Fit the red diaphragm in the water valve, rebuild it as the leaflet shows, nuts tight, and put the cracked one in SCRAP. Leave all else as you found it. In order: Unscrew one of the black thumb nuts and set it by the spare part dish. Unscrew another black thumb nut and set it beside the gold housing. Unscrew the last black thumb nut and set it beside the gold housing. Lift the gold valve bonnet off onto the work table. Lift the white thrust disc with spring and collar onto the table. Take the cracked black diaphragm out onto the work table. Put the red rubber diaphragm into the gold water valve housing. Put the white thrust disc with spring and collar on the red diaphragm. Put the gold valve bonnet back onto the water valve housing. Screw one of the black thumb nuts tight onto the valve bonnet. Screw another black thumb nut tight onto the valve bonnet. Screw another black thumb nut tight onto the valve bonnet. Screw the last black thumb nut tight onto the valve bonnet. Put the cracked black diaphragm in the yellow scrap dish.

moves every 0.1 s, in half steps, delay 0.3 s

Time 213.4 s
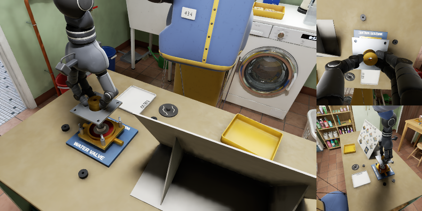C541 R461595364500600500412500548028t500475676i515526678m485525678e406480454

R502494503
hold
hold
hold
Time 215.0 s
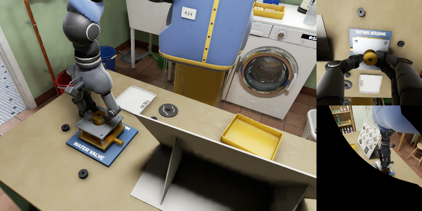C541 R461610364499600501412498548028t500475676i515526678m485525678e405487449

hold
R503496500
R504500499
hold
R504498502
hold
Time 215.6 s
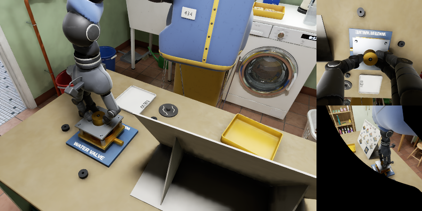C541 R461610364499600501412499548028t500475676i515526678m485525678e404487449

hold
hold
R503494500
hold
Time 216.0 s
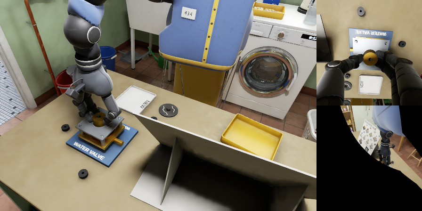C541 R461611364499600501412499548028t500475676i515526678m485525678e404487449

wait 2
Rt500521492m500481493
hold
R503496500
R503498500
R503498500
R501500502
R501502502
R504502502
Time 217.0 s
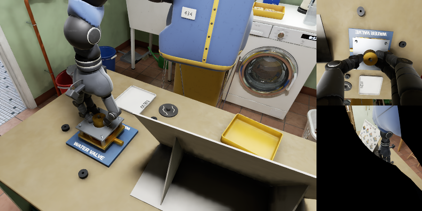C541 R461612364499600501412499548028t500475676i515526678m485525678e404488448

R504502502501500502500
hold
hold
R501494502
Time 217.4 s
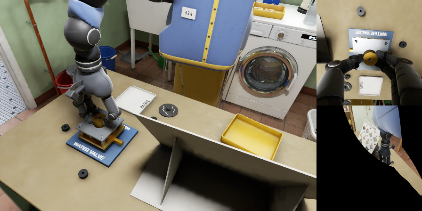C541 R461612364499600500412499548028t500475676i515526678m485525678e404488448

R501488502
R504484502
R504482502
hold
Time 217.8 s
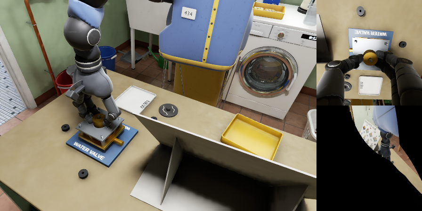C541 R461612364499600501412498548028t500475676i515526678m485525678e404488448

R503492500
hold
hold
hold
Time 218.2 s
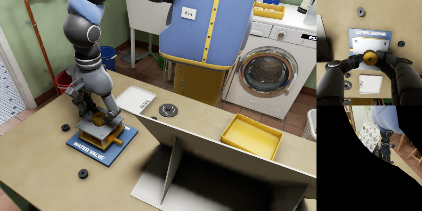C541 R461611364498600501412498548028t500475676i515526678m485525678e405487448

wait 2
R502494503
R502496503
hold
R503496500
R503496500
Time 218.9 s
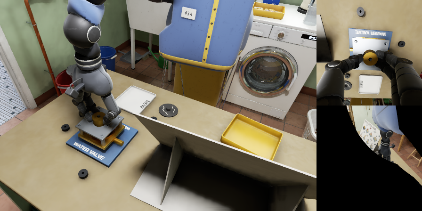C541 R461611364498600501412498548028t500475676i515526678m485525678e405487448

hold
hold
hold
hold
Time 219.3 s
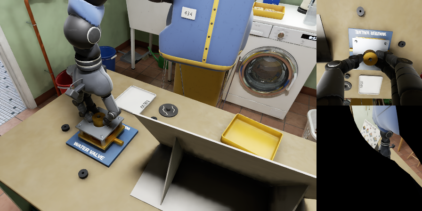C541 R461611364498600501412498548028t500475676i515526678m485525678e405488448

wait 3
R502494503497500500500
R502496503
R501498502
R504498499
R504500499
R503502500
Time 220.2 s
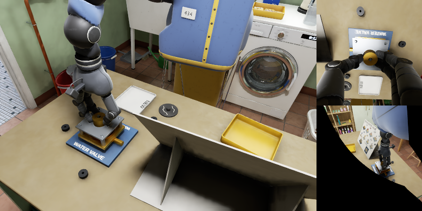C541 R461612364499600500412499548028t500475676i515526678m485525678e404488449

R502502503
hold
hold
R503498500
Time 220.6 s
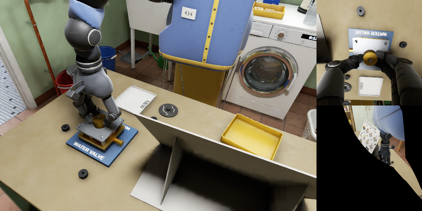C541 R461613364499600500412499548028t500475676i515526678m485525678e404489448

hold
hold
R503494500
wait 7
Rt500519493m500482494
R502498503t500509497i500491497m500491497
R502500503t500499500i500501500m500501500
R502494503t500499500i500502500m500502500
R503488500t500498500i500503500m500503500
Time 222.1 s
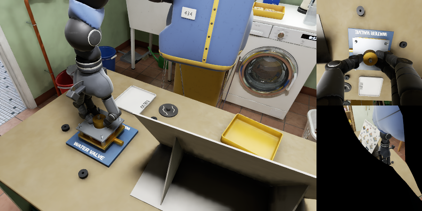C541 R461613364499600500412499548028t500475676i515526678m485525678e404489448

R503476500t500497500i500503500m500504500
R501464502t500495500i500505500m500505500
R501456504500494500500t500495500i500504500
R497456507500488500500i500502500m500503500
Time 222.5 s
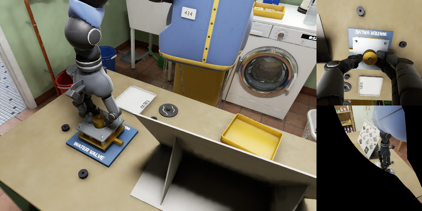C541 R461612364499600500412499548033t500472676i515528678m485527678e404489449

R483468522500484500500
R468484538500480500500
R450492557502476499500e461498562
R438496571502472499500e454500577
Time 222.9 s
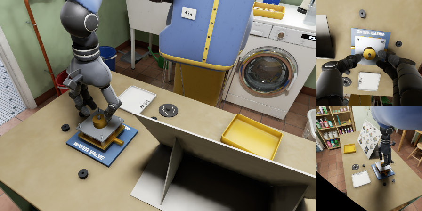C541 R460604365499600500410499544043t500467676i515532678m485532678e404485452

R432496577500468500500e448506586
R434502573500468500500e452512581
R445518561501468502500
R462540544503470500500
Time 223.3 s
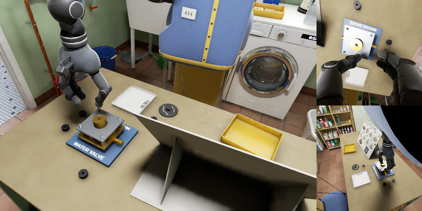C541 R450602376500600499404500527044t500466676i515532678m485533678e396483466

R482564523503472500500
R496578508501474502500
R502570503500482500500e480552482
R502552503500490500500e474556491
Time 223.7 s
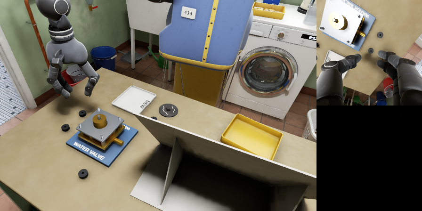C541 R438607389500600499400500503044t500466676i515532678m485533678e387487480

R501526504498496501500e480542497
R503508500
hold
hold
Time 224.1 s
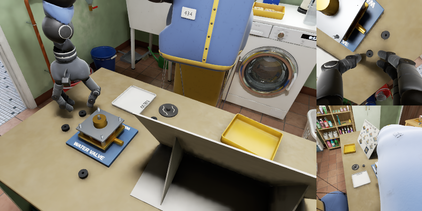C541 R437622390500600500401500489044t500466676i515532678m485533678e383497477

hold
R501498502
hold
hold
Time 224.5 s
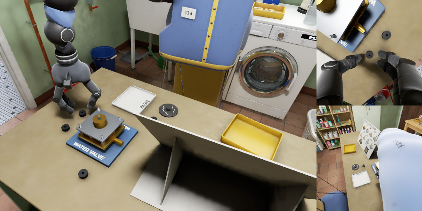C541 R437624390499600500401499488044t500466676i515532678m485533678e382499476

R505510504t500503500i500496500m500495500
R506526505t500504500i500495500
R505532504t500504500i500495500m500495500
R504526502t500501500i500499500m500499500
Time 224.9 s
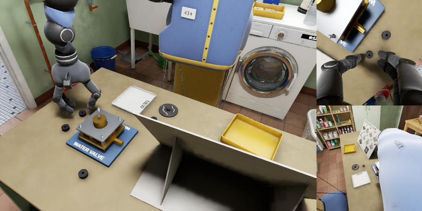C541 R437624390500600500401499488044t500466676i515532678m485533678e382499476

R501514502t500505499i500496499m500495499
Rt500502500i500498500m500498500
Rt500507498i500494498m500494498
Rt500500501i500500501m500501500
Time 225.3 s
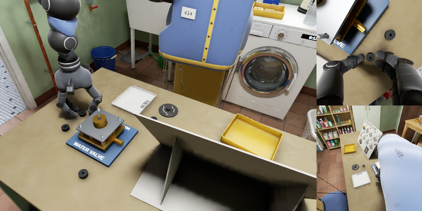C541 R437630391500600500401500488035t500470676i515528678m485528678e382503474

Rt500502501i500497501m500497501
Rt500508501i500490501m500490501
Rt500511500
Rt500503499i500497499m500498499
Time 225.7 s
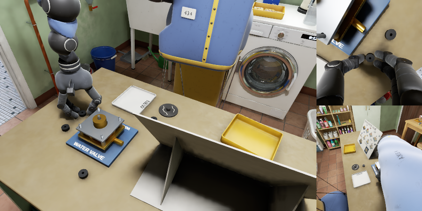C541 R437631391500600499401499488028t500474676i515524678m485524677e381503474

Rt500506498i500496498m500497498
Rt500510495i500492496m500494496
R503494500m500493497
R504474502t500510496i500490497m500492498
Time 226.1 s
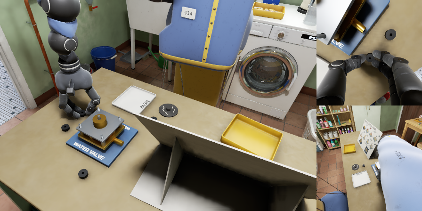C541 R437631391500600499401499488017t500479677i515519679m485518678e381503474

R504450502500498500500e503478518
R503422500e506464525
R504402499500498500500e510458527
R516402491500498500500e516456516
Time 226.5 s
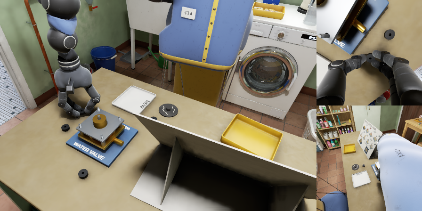C541 R437627391500600499401500488014t500481676i515518678m485517677e382502475

R532414482e525458494
R556442468503498500500e537464459
R574468455503496500500e542474438
R575488454e538484436
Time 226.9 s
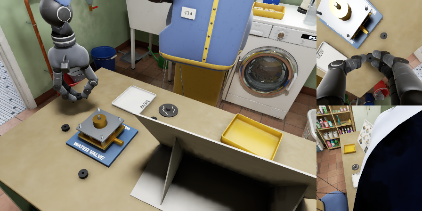C541 R439608390500600498401500487014t500481676i515518678m485517678e384493480

R563498465
R539512479
R519524492
R507518500
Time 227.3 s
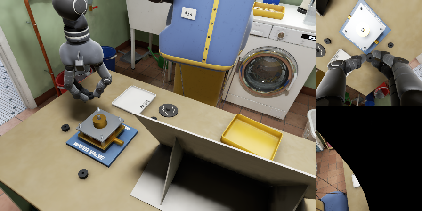C541 R453603381500600500401500485014t500481676i515518678m485517678e393486469

R506508501
R503500500497498500500
hold
hold
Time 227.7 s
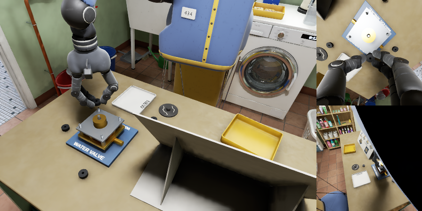C541 R457607379500600500401500485014t500481676i515518678m485517678e395487462

hold
hold
hold
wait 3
R502500503
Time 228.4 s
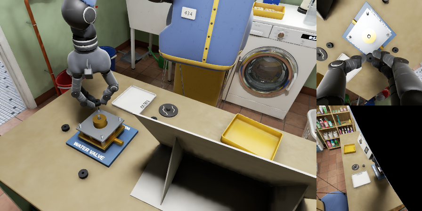C541 R457607378500600499401500484014t500481676i515518678m485517678e395488463

R502504503
R504508502
R503508500
R503508500
R503508500
R504508502
